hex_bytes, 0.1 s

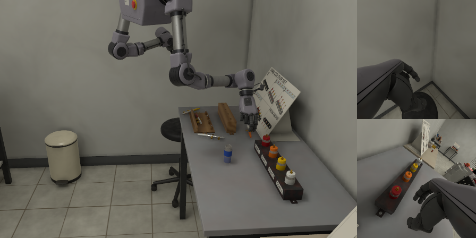R 343 696 1456, 3 100 9, 7 9 -99, 44, tips 15 17 124, 23 76 125, 5 77 125, -11 40 66, -27 38 59. L 31 573 2182, 46 88 -7, -16 0 -99, 28, tips 15 -17 125, 23 -76 126, 5 -43 74, -11 -40 66, -27 -38 59. Base. Camera 826, 1 42 91, 100 -1 0

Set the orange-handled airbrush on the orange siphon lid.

8008008008008008008AB800800800800800800800800800800800800800800800800800800800800800B5C80080080080080080080080080080080080080080080077B867854
